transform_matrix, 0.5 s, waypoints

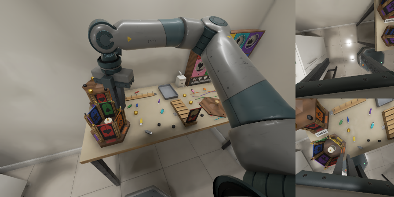R 466 5 205, 1 0 -100, -50 -86 0, 13. L 457 537 295, 0 0 -100, 0 -100 0, 128. Base. Head -16 42. Camera 134 -19 527, 71 -21 -67, -27 -96 0
right matrix: 0.865 -0.502 0.005 0.466 -0.502 -0.865 -0.001 0.005 0.005 -0.002 -1.000 0.205; gripper: 0.013
left matrix: 1.000 0.001 -0.002 0.457 0.001 -1.000 -0.003 0.537 -0.002 0.003 -1.000 0.295; gripper: 0.128
base: 0.000 0.000 0.000
head: -0.279 0.733

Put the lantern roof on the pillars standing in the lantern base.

right matrix: 0.865 -0.501 -0.003 0.472 -0.501 -0.865 0.002 -0.203 -0.003 0.000 -1.000 0.185; gripper: 0.046
left matrix: 1.000 0.001 -0.001 0.458 0.001 -1.000 -0.001 0.536 -0.001 0.001 -1.000 0.296
base: 0.000 0.000 0.001
